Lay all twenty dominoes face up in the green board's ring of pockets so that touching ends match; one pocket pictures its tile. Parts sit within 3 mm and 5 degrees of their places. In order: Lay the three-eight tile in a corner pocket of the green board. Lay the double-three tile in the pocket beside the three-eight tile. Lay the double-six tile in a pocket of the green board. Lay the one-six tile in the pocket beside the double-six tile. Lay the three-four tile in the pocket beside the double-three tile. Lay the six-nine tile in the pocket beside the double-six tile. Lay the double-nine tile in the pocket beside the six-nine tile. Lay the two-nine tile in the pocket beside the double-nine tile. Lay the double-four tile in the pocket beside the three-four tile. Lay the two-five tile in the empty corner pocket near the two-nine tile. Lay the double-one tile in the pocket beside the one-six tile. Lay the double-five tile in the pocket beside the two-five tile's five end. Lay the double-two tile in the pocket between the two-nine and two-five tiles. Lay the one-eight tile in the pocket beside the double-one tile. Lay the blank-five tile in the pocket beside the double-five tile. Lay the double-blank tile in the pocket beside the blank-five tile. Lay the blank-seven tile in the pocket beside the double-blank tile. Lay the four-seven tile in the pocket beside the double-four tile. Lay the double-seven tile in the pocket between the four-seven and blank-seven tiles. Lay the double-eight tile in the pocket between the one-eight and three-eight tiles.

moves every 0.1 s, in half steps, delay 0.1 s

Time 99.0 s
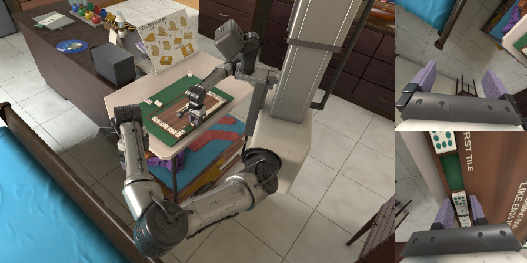C546 R509751509500600500425500566036e562700571 L458683394500600500532500595094e487651319

R478474501500490500500
R454480504500478500500
R428482506500466500500
R407484507500458500500
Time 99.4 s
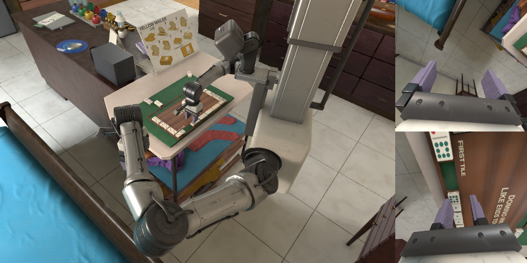C546 R500746510500600500416500554036e556698569 L459683394500600500531500595094e487651319

R393488508500452500500e431486467
R389490507500450500500
R387490509500448502500
R387492509500448502500
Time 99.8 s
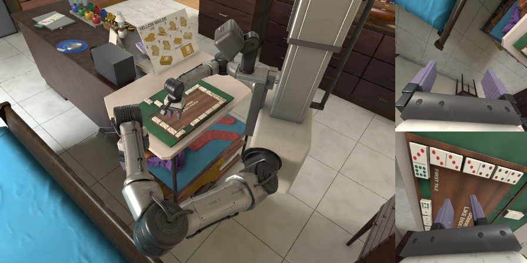C546 R477743512501600500402501521036e541696562 L458683394500600500532500595094e487651319

R387496507500448502500
R387498507500448502500
R387502507500448502500
R387506509500448502500e425488425
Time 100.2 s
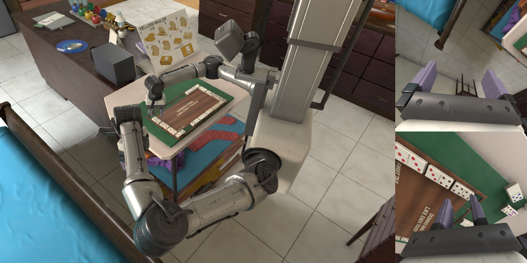C546 R453743514501600500401501483036e526695549 L458683394500600500532500595094e487651319

R389508509500450502500
R399508509500454502500
R417512506500462502500
R442512505500474502500
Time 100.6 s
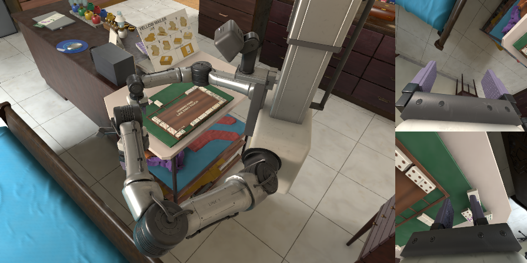C546 R432744515501600499413500452036e512694531 L458683394500600500531500595094e487651319

R468512503502484502500
R484510502
hold
R498502500500500500500
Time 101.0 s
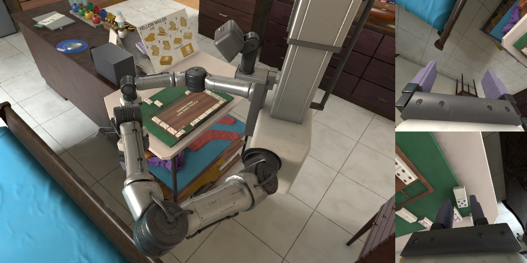C546 R427746516500600500416500445036e508694523 L458683394500600500532500595094e487651319

R500500500
hold
R500508500
R500522500
R500530500
